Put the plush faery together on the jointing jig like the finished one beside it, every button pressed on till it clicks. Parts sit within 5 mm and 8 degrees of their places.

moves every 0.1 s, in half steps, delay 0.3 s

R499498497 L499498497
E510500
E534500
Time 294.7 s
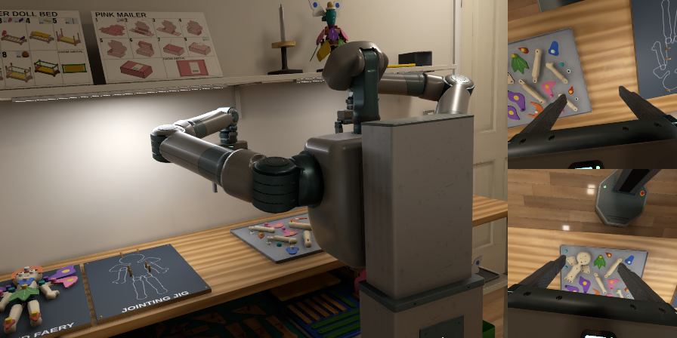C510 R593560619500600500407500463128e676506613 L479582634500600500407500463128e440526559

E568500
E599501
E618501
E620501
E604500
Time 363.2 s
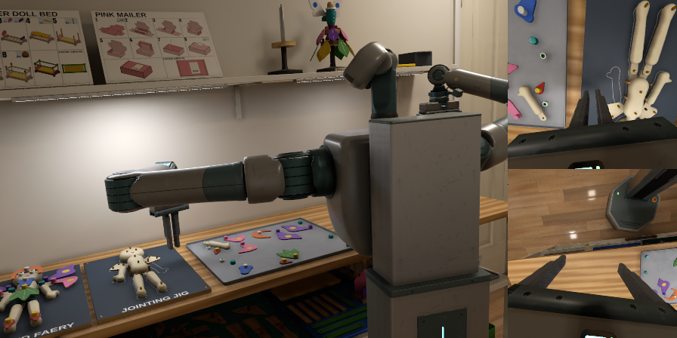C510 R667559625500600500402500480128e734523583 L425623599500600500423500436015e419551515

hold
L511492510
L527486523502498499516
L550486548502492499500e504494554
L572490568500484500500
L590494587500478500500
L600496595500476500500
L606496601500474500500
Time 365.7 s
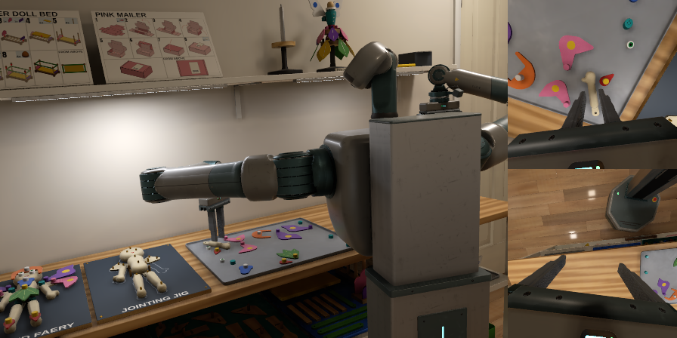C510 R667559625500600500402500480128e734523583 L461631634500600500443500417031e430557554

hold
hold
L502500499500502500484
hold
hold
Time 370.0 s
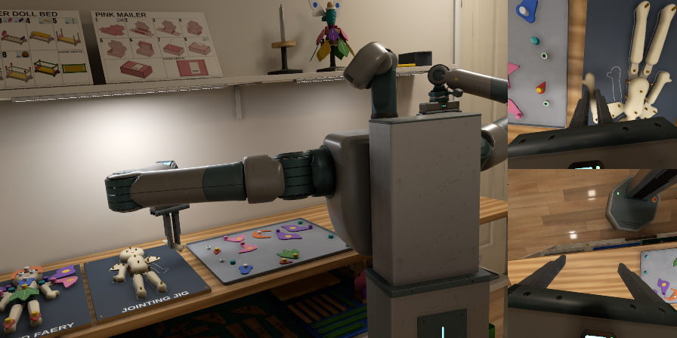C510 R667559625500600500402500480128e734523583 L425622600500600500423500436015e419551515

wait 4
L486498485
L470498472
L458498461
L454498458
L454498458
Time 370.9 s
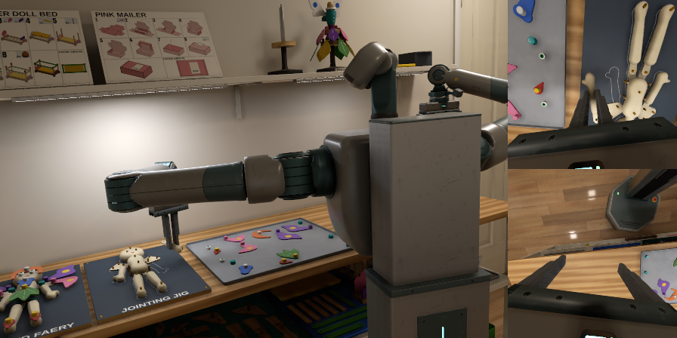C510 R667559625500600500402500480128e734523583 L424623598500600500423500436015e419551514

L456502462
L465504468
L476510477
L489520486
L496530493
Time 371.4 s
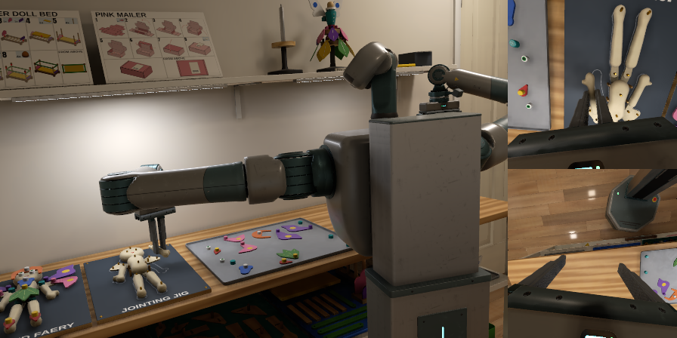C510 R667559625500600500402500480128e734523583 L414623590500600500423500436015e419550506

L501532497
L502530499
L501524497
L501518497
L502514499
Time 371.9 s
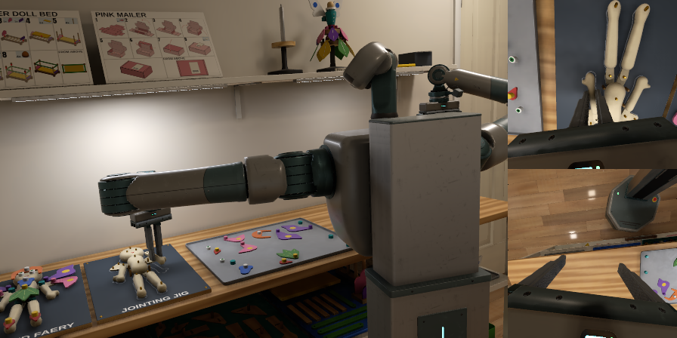C510 R667559625500600500402500480128e734523583 L412628588500600500423500436015e419550504

L502516499
L502514499
L502514499
hold
hold
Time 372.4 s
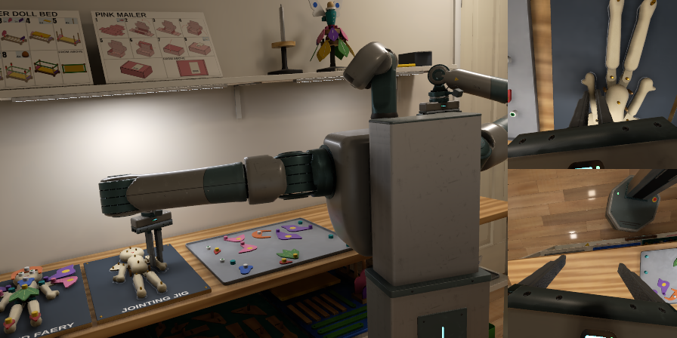C510 R667559625500600500402500480128e734523583 L412633588500600500423500436016e419551504

hold
hold
L499498498502500499510
hold
hold
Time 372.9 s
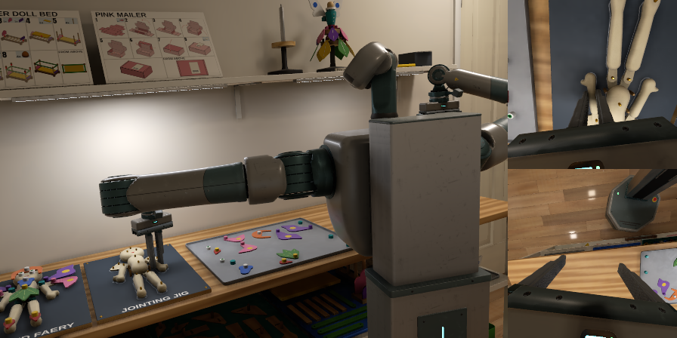C510 R667559625500600500402500480128e734523583 L412634588500600500423500436018e419552505

hold
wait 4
L504498500
hold
hold
hold
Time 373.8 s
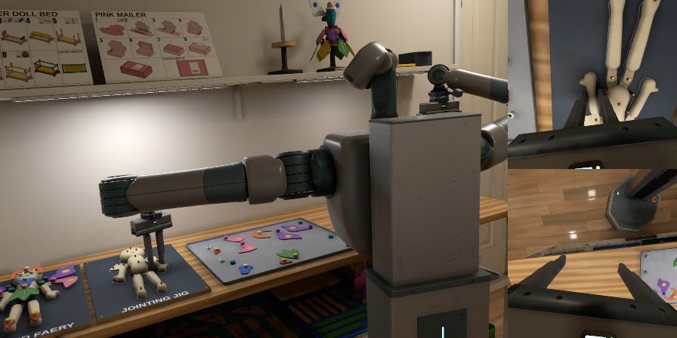C510 R667559625500600500402500480128e734523583 L412634588500600500423500436027e419551504

hold
L501484497
L502466499
L511440498500502500500
L529424500500506500500
L569432503500524500500
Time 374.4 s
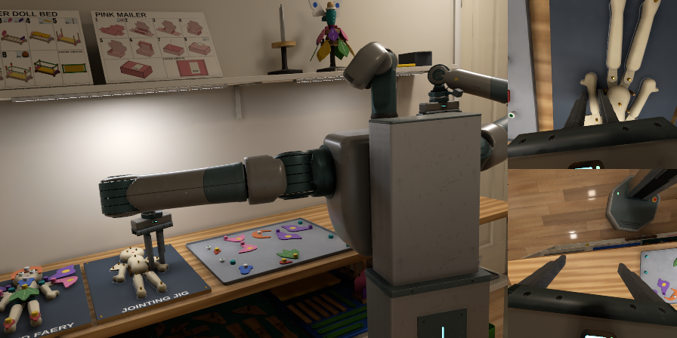C510 R667559625500600500402500480128e734523583 L412633588500600500423500436027e419551504

L610452505498544501503
L639476505498560501500e498496523
L650490508500566500500e498498534
L655496507499568498500e499502546
L655498507499568498500e500506559
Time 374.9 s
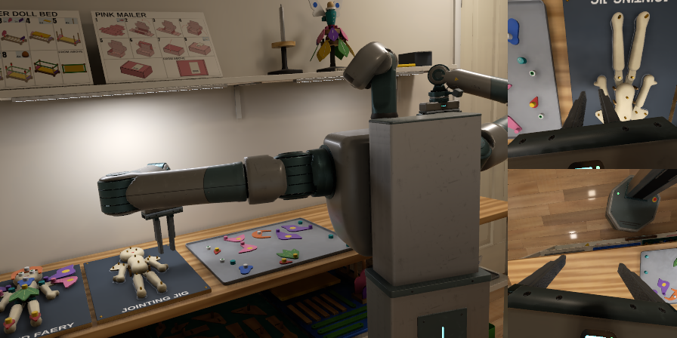C510 R667559624500600500402500480128e734523583 L425621589500600500414500449030e419550504

L657500508499568498500e503508574
L655502507499568498500e506508587
L640516507499560498500
L618532505499548498500
L577546501501530497500
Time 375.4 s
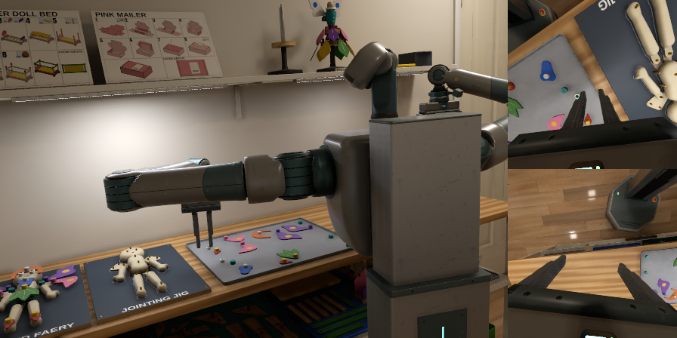C510 R667559625500600500402500480128e734523583 L457620591499600500400499497030e419550513

L539550498501516497500
L512536497
L503518498
hold
hold
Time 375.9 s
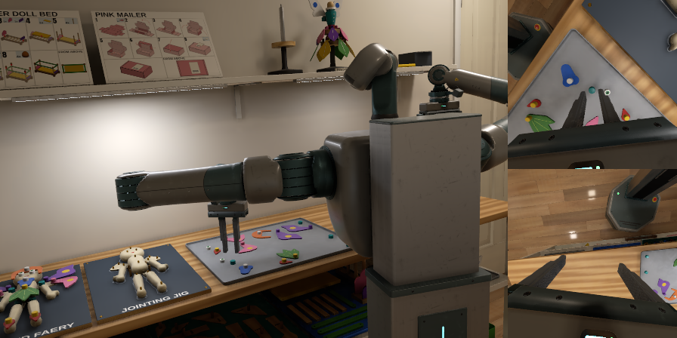C510 R667559625500600500402500480128e734523583 L476628592500600500403500524030e421554527

hold
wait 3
L500514500
L500528500
L500540500
L499540498
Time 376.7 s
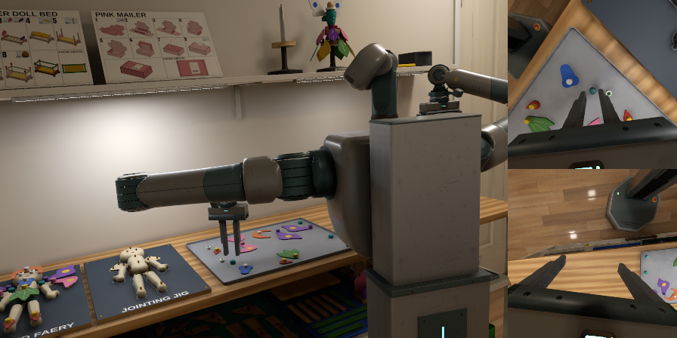C510 R667559625500600500402500480128e734523583 L476630592500600500403500524030e421555528

L501528497
hold
hold
L502498499501500502470
hold
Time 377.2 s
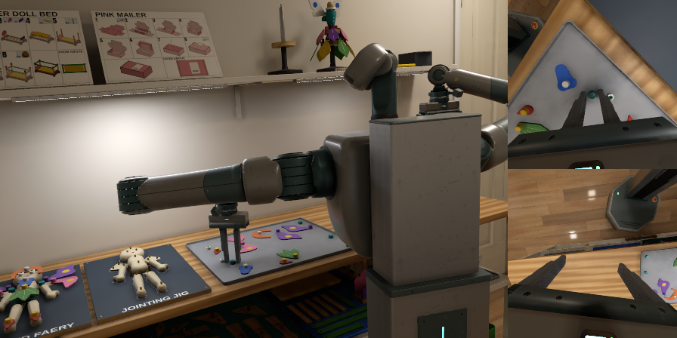C510 R667559625500600500402500480128e734523583 L476637592500600500403500524030e421557528

L499498498
hold
hold
hold
hold
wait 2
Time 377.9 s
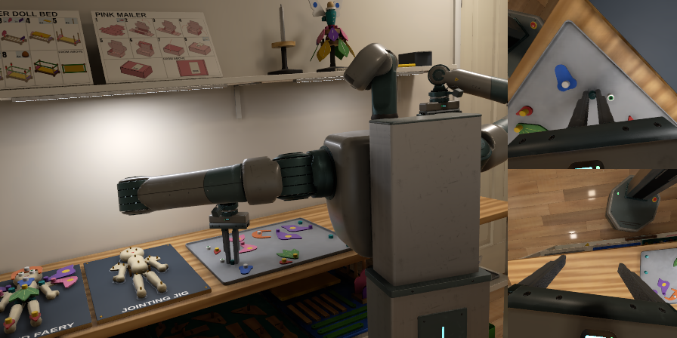C510 R667559625500600500402500480128e734523583 L476637592500600500403500524018e421557528

L499500498
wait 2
L499480498
L499458498
L493424497
L480406491499498498500
L440416481499490498500e489462443
L402442470500480500500
L371470462500474500500
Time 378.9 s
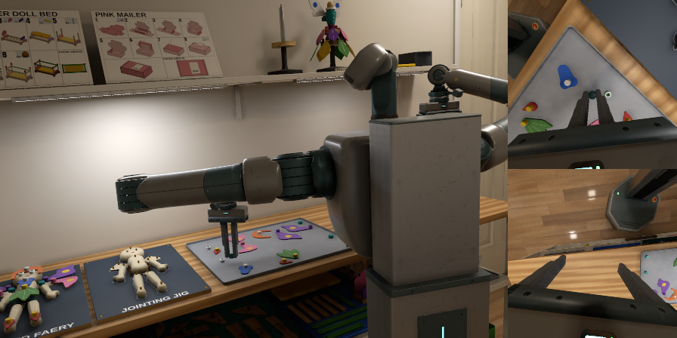C510 R667559625500600500402500480128e734523583 L475629592500600501403499524018e421555527

L359488458500470500500
L353496457500470500500
L353498457499470503500
L355498456499470503500
L355498456499470503500
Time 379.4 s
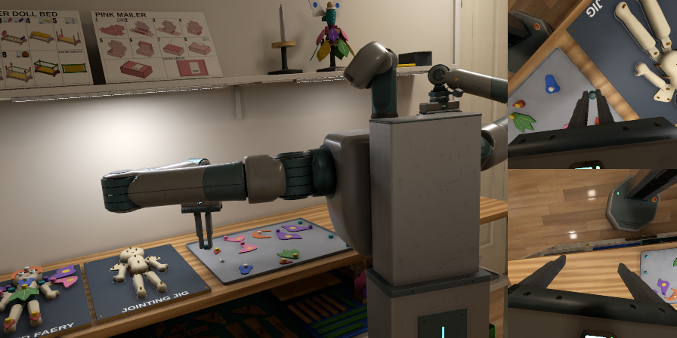C510 R667559624500600500402500480128e734523583 L452620585501600500400501509018e419549509

L353498457501470502500
L354498459501470502500
L362500460501472502500
L376506463499474503500
L409518473499482503500
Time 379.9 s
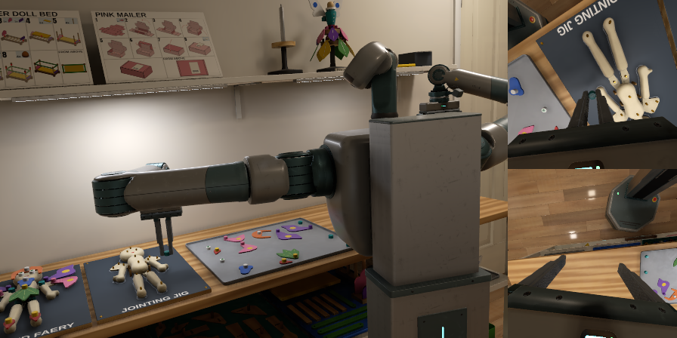C510 R667559625500600500402500480128e734523583 L421620577501600500401501486018e420547493

L444530484
L475526490
hold
L499502498
hold
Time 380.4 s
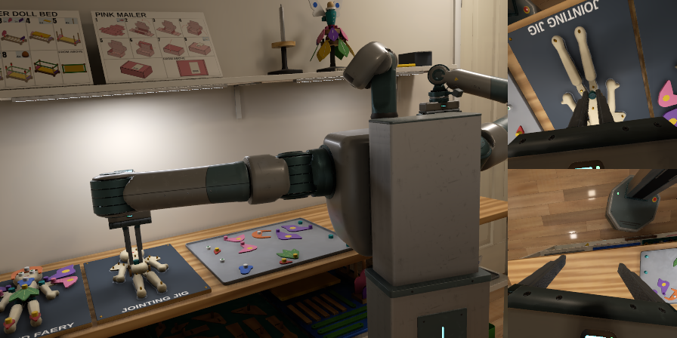C510 R667559625500600500402500480128e734523583 L399624571501600500404501472018e420547489

hold
hold
hold
hold
L504498500
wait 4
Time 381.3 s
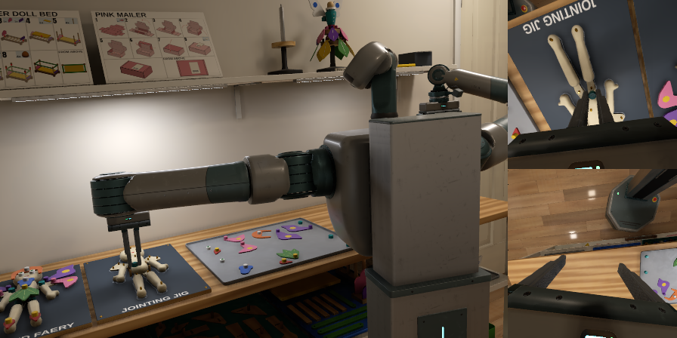C510 R667559625500600500402500480128e734523583 L399625571500600500404500472018e420547489

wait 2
L503502493
L504506488
L505512485
L504514488
L503516493
L502516499
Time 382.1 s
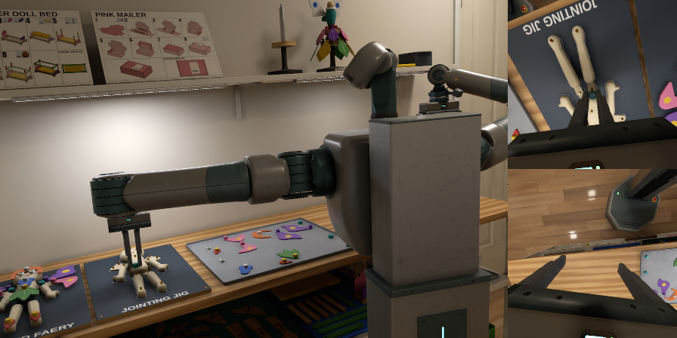C510 R667559625500600500402500480128e734523583 L399626570500600500404500472018e420547489

L502514499
L502512499
L502510499
L502510499
L502508499
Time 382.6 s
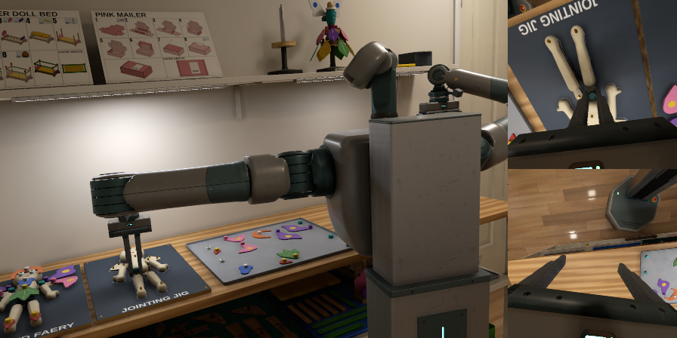C510 R667559625500600500402500480128e734523583 L400629569500600500404500472018e420547488

L502508499
hold
hold
hold
hold
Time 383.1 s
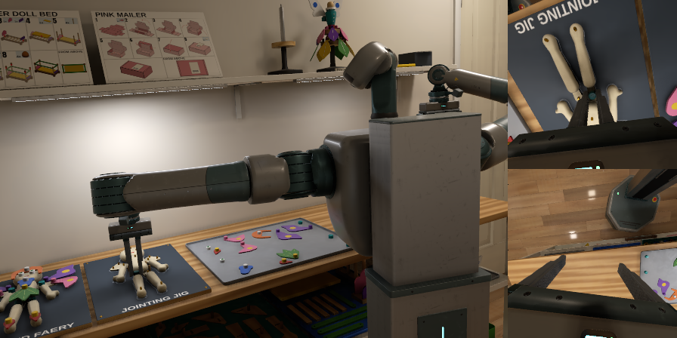C510 R667559625500600500402500480128e734523583 L400632569500600500404500472018e420547488

L501498497500500500510
L501498497500500500505
L501496497
L502486499
L502476499
L502474499
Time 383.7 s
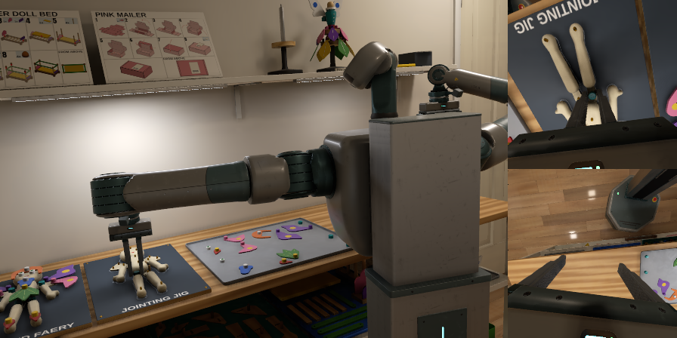C510 R667559625500600500402500480128e734523583 L400632569500600500404500472023e420547488

L502482499
hold
hold
L502498499
L502498499500500500477
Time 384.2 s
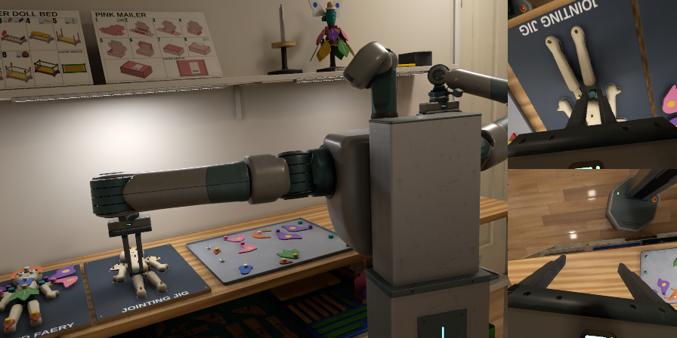C510 R667559625500600500402500480128e734523583 L400628569500600500404500472023e420547488

hold
hold
hold
L502502499
L502508499
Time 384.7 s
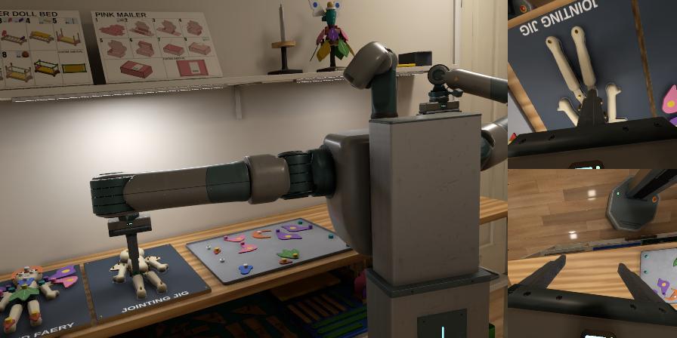C510 R667559625500600500402500480128e734523583 L400628569500600500404500472000e420547488

L501516497
L501522497
L501524497
L501528497
L501528497500500500500
hold
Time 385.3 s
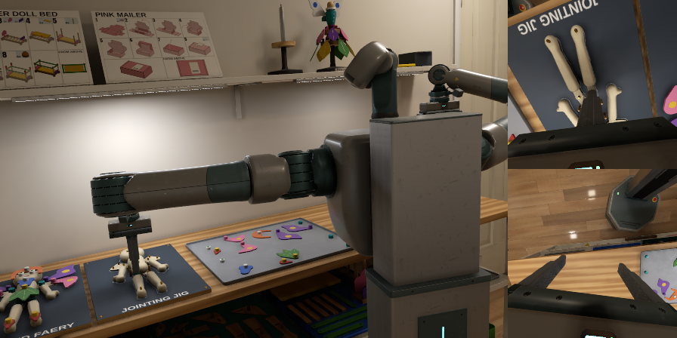C510 R667559624500600500402500480128e734523583 L400630569500600500404500472000e420547488

hold
hold
L501508497
L504488500
L518460505499502498500
L541434516502504499500
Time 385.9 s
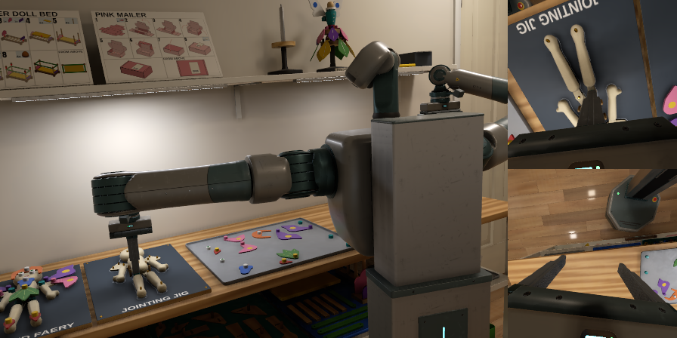C510 R667560625500600500402500480128e734523583 L400630569499600501404499472000e420547488

L581438529500508500500
L619460544500514500529
L641484556500518500500
L647494562500518500500
L649498561499518498500
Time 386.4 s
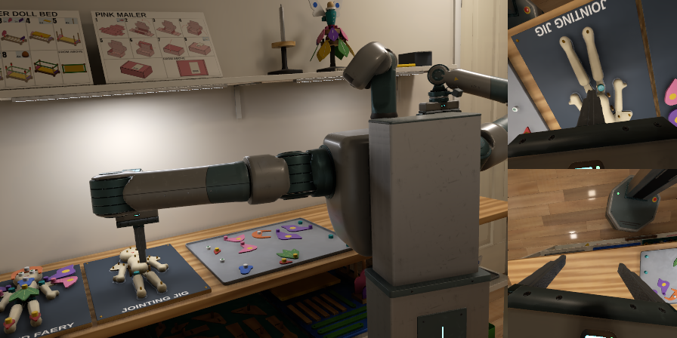C510 R667559624500600500402500480128e734523583 L408622573500600500403500475000e420546488

L651498560499518498500
L652498559499520498500
L651498560502520499500e501518612
L651500560501520497500
L651498560501520497500
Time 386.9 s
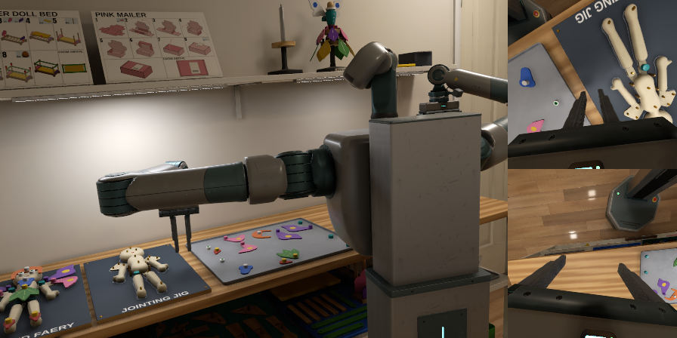C510 R667559625500600500402500480128e734523583 L440621586499600500401499488029e419550501

L652498562501520497500
L651498560500518500500
L651498560500518500500
L651498560500518500500e554518653
L651498560502520499500e567516652
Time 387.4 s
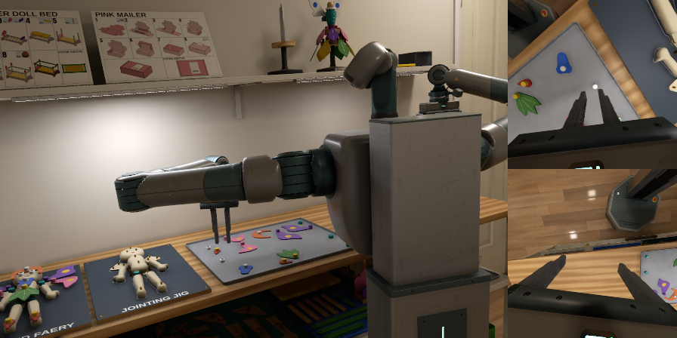C510 R667559625500600500402500480128e734523583 L472621599500600500400500503029e421554527

L651498560502520499500e577512648
L651498560501520497500
L651500560499518498500
L649500561500518500500
L649498561502520499500
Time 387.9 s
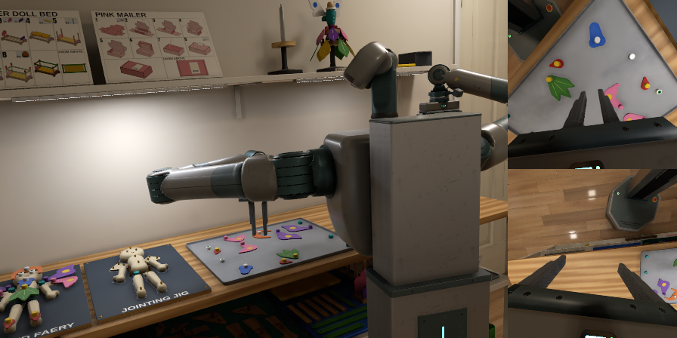C510 R667559625500600500402500480128e734523583 L504620612499600500401499517029e433558560

L648498559502520499500
L650498558502520499500e627498604
L650498558502518499500
L648500559502518499500
L635514554502516499500
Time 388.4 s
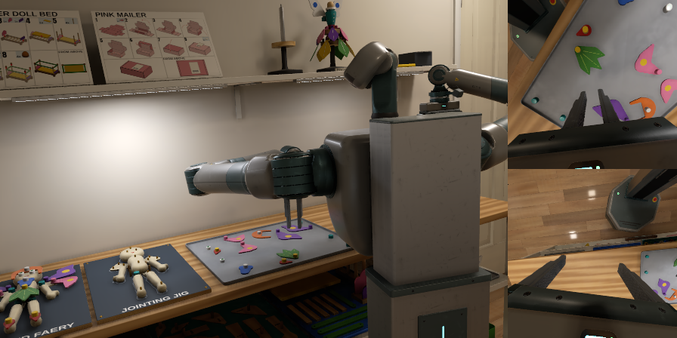C510 R667559625500600500402500480128e734523583 L536621625499600499405500531029e457561588

L616528547502514499500
L574544530502510499500
L538550514
L509540503
hold
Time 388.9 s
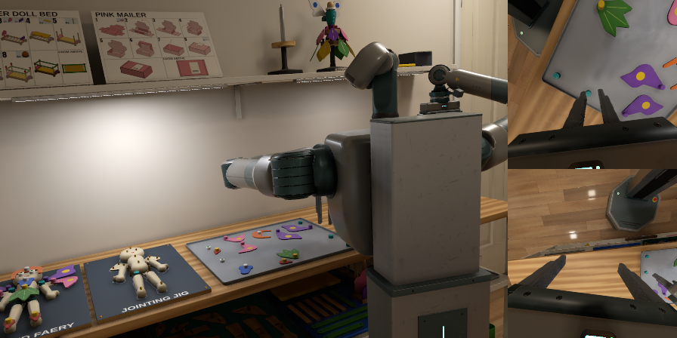C510 R667559625500600500402500480128e734523583 L566624637499600499409499542029e485561606

hold
hold
hold
hold
hold
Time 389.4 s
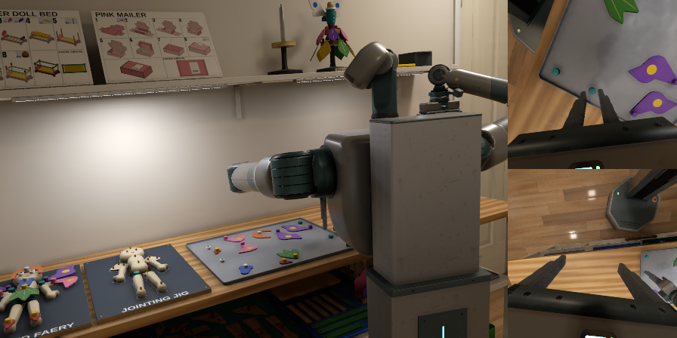C510 R667559625500600500402500480128e734523583 L569630638499600500410500544029e490566607

hold
hold
L498498497
L495498496
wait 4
L499514498
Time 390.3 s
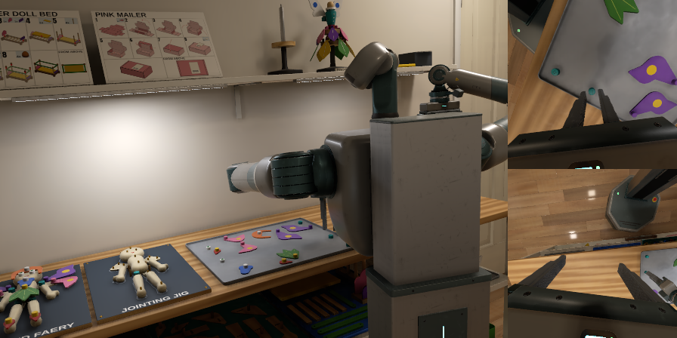C510 R667559625500600500402500480128e734523583 L568630638500600500410500544029e489566607

L501528497
L501540497
L501538497
L499528498
hold
hold
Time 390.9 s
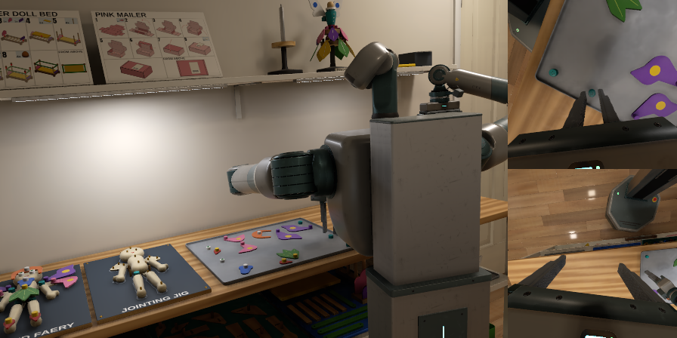C510 R667559625500600500402500480128e734523583 L568634638500600500410500544029e490568606

L499498498502500499471
hold
hold
hold
hold
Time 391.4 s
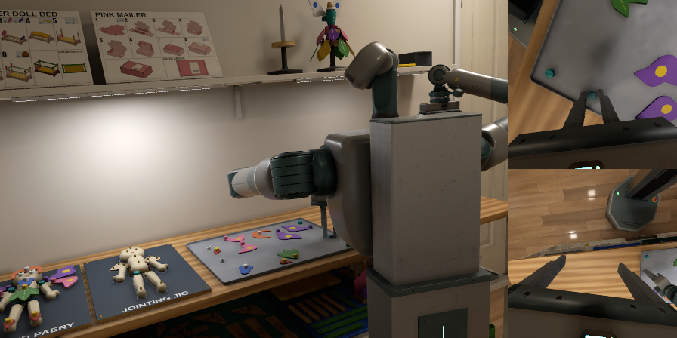C510 R667559625500600500402500480128e734523583 L568638638500600500410500544029e490570606

hold
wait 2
L499480498
L496456498
L490422495e493450507
L475404487500498500500
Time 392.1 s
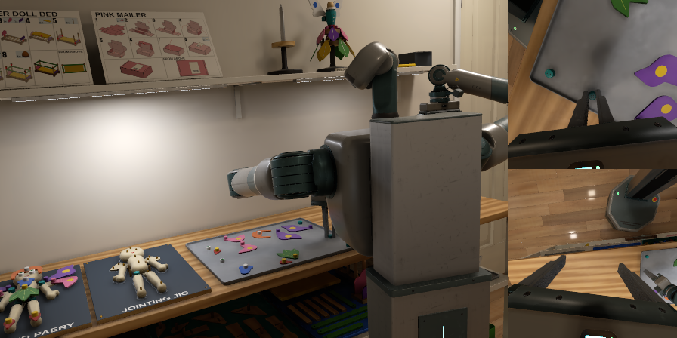C510 R667559625500600500402500480128e734523583 L568637638500600500410500544018e490571606

L439414473500490500500
L401444457497482499500
L371472448497476499500
L359488444497474499500
L357496440498474501500
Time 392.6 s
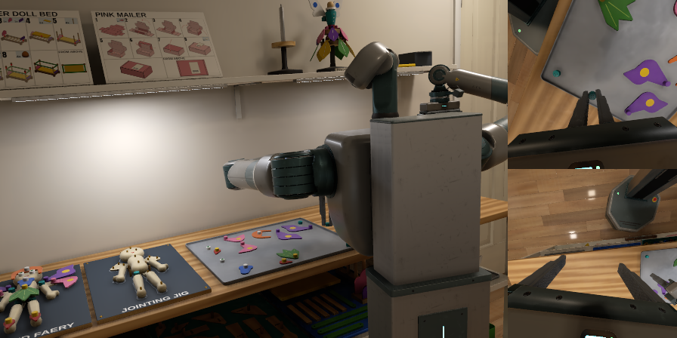C510 R667559625500600500402500480128e734523583 L565623636500600501409500542018e485562606

L358498439498474501500
L358500439498472501500e385494400
L356500439498472501500e389488391
L356500439500472500500
L356498439500474500500
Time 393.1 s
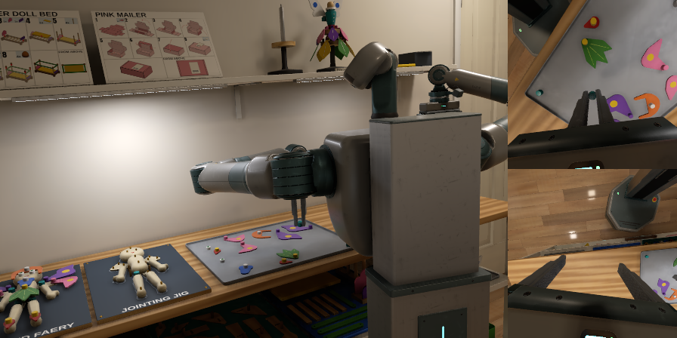C510 R667559625500600500402500480128e734523583 L536620625500600500403500525018e459561590

L357498440500474500500
L357498440498474501500
L357500440498472501500
L357500440499472503500
L357498440501472502500
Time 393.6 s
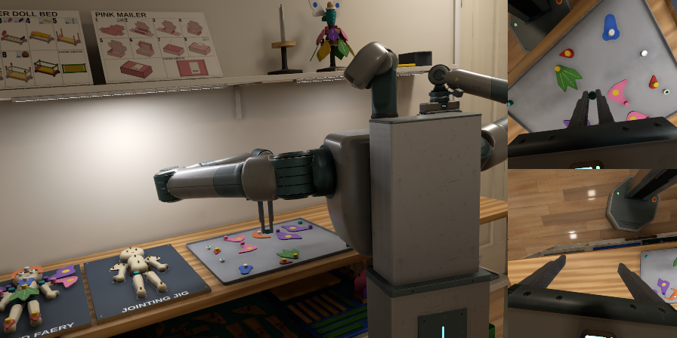C510 R667559625500600500402500480128e734523583 L505620613501600500400501505018e435559564

L358498442501474502500
L357498440500474500500
L357498440498474501500
L358498442498472501500
L358498442499472503500
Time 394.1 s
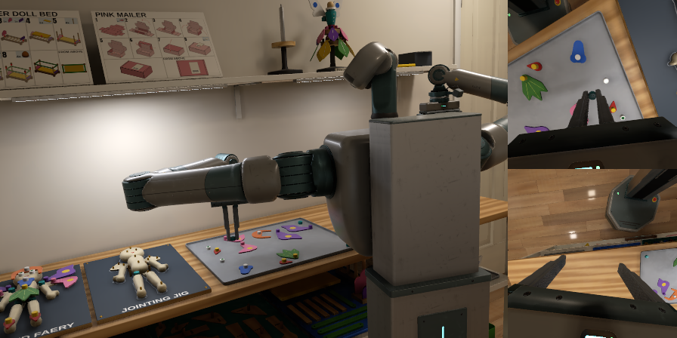C510 R667559625500600500402500480128e734523583 L474620601500600501401501484018e422556533

L357498440501472502500
L358498439501474502500
L358498439501474502500
L359498441501474502500
L366500444501474502500
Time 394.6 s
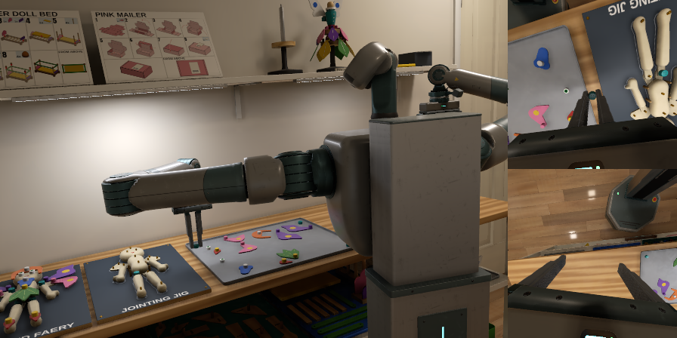C510 R667559625500600500402500480128e734523583 L443620589501600500406501465018e419551507

L379506449499476503500
L411518462499484503500
L444530476498490501500
L474526489
hold
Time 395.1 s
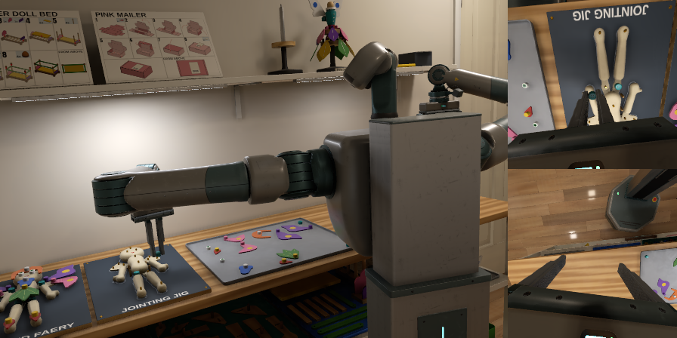C510 R667559624500600500402500480128e734523583 L412621576501600500416501446018e420547491

L501502497501500502500
hold
hold
hold
hold
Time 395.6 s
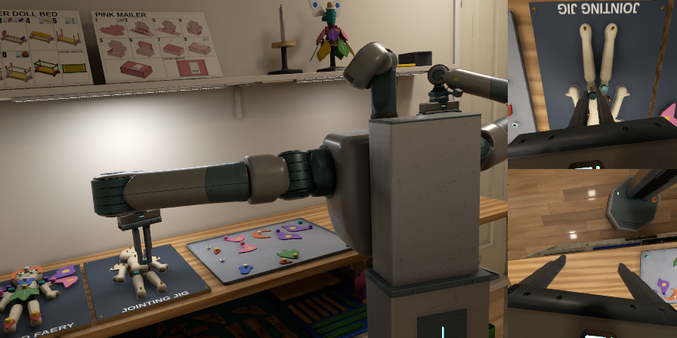C510 R667559625500600500402500480128e734523583 L406625574500600500417500444018e420547491

hold
hold
L503498501
hold
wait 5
L506502494500498500500
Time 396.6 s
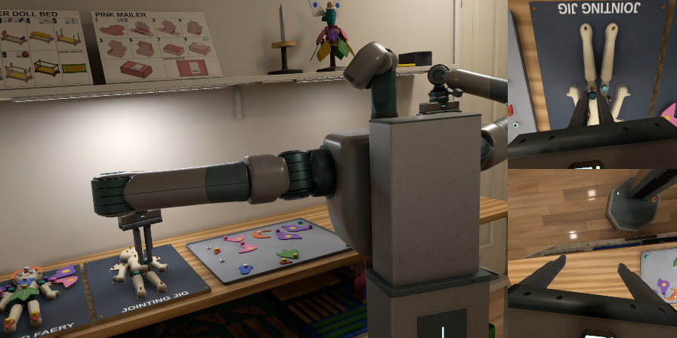C510 R667559625500600500402500480128e734523583 L407625575500600500417500444018e420547491

L510508489500494500500
L510512489500494500500
L508514490
L505516492500498500500
L502516496
L501514497
L502512499
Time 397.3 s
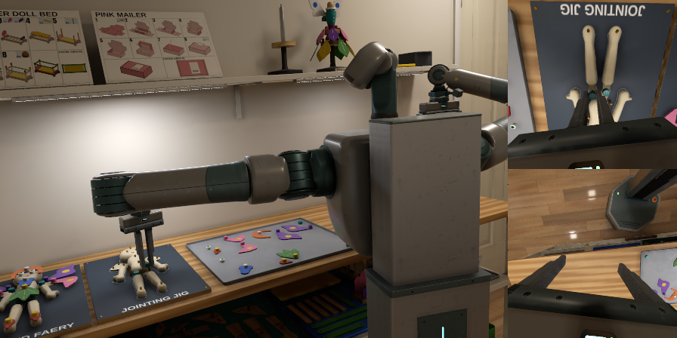C510 R667559625500600500402500480128e734523583 L408627573500600500419500442018e420547490

L502510499
L502510499
L502508499
L502506499
L502504499
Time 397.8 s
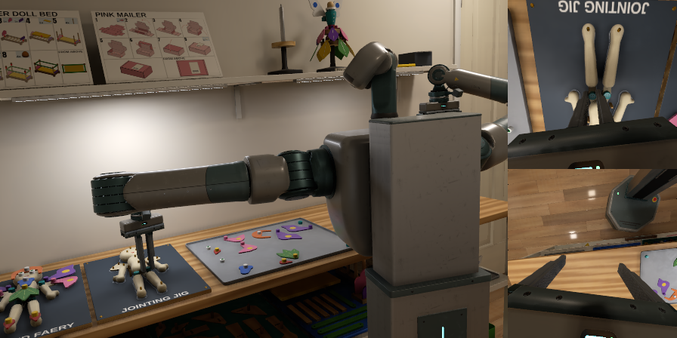C510 R667559625500600500402500480128e734523583 L408631573500600500419500441018e420547490

hold
hold
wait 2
L502500499500500500510
L502500499500500500505
hold
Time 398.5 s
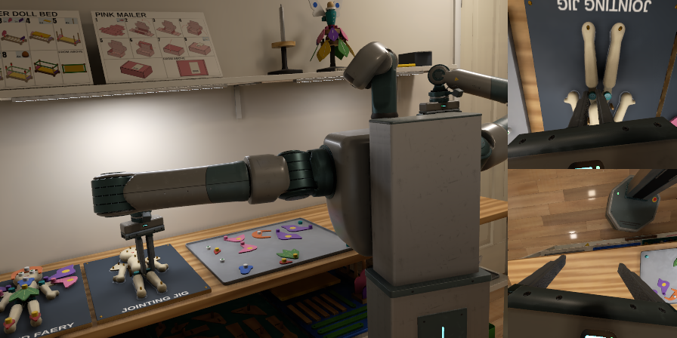C510 R667559625500600500402500480128e734523583 L408632573500600500419500441018e420547490

hold
L501490497
L501478497
L501472497
L500478500
